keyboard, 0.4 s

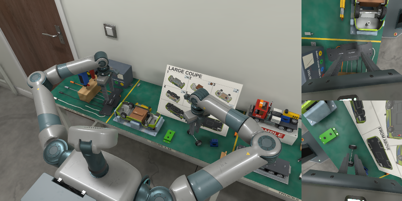R 195 1019 745, 0 100 0, 91 0 42, 20. L -293 997 1026, 0 100 0, -26 0 -96, 74. Base. Camera 1880, -3 72 69, 100 4 0

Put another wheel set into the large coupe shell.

R> d2 f24 s3
